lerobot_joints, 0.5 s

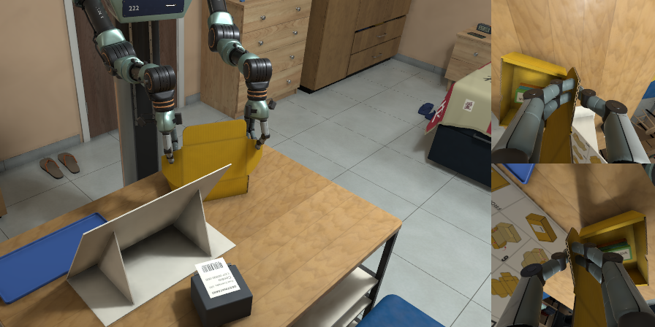R joints 42 -10 64 -7 -91 -149, 675 -150 180, 24 3 -97, -87 45 -20, 0, tips 0 -8 145, 12 5 145, -12 9 147. L joints 51 -11 47 -5 -85 -159, 704 123 179, 22 -5 -97, 95 24 20, 0, tips 0 8 144, 12 -4 144, -12 -8 146. Torso joints 862. Base. Camera 1782 -558 955, -71 43 -56, 47 88 7
{"right_j1.pos": 41.6, "right_j2.pos": -9.7, "right_j3.pos": 63.7, "right_j4.pos": -7.1, "right_j5.pos": -91.2, "right_j6.pos": -148.9, "right_grip.pos": 0, "right_thumb_x.pos": 0.0, "right_thumb_y.pos": -7.5, "right_thumb_z.pos": 144.7, "right_index_x.pos": 11.5, "right_index_y.pos": 4.5, "right_index_z.pos": 144.9, "right_middle_x.pos": -11.5, "right_middle_y.pos": 8.6, "right_middle_z.pos": 146.7, "left_j1.pos": 50.7, "left_j2.pos": -10.6, "left_j3.pos": 47.1, "left_j4.pos": -5.3, "left_j5.pos": -85.0, "left_j6.pos": -159.4, "left_grip.pos": 0, "left_thumb_x.pos": 0.0, "left_thumb_y.pos": 8.0, "left_thumb_z.pos": 143.7, "left_index_x.pos": 11.5, "left_index_y.pos": -4.1, "left_index_z.pos": 144.5, "left_middle_x.pos": -11.5, "left_middle_y.pos": -8.3, "left_middle_z.pos": 145.8, "t1.pos": 861.9, "forward.pos": 0.0, "left.pos": 0.0, "turn_left.pos": 0.0}

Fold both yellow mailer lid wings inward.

{"right_j1.pos": 29.9, "right_j2.pos": -8.5, "right_j3.pos": 80.6, "right_j4.pos": 1.1, "right_j5.pos": -89.9, "right_j6.pos": -122.7, "right_grip.pos": 0, "right_thumb_x.pos": 0.0, "right_thumb_y.pos": 22.8, "right_thumb_z.pos": 124.2, "right_index_x.pos": 11.5, "right_index_y.pos": -16.9, "right_index_z.pos": 132.5, "right_middle_x.pos": -11.5, "right_middle_y.pos": -20.0, "right_middle_z.pos": 131.1, "left_j1.pos": 36.9, "left_j2.pos": -8.5, "left_j3.pos": 68.9, "left_j4.pos": 4.6, "left_j5.pos": -86.9, "left_j6.pos": -133.3, "left_grip.pos": 0, "left_thumb_x.pos": 0.0, "left_thumb_y.pos": -20.0, "left_thumb_z.pos": 125.7, "left_index_x.pos": 11.5, "left_index_y.pos": 15.5, "left_index_z.pos": 134.2, "left_middle_x.pos": -11.5, "left_middle_y.pos": 16.4, "left_middle_z.pos": 132.2, "t1.pos": 861.9, "forward.pos": 0.0, "left.pos": 0.0, "turn_left.pos": 0.0}
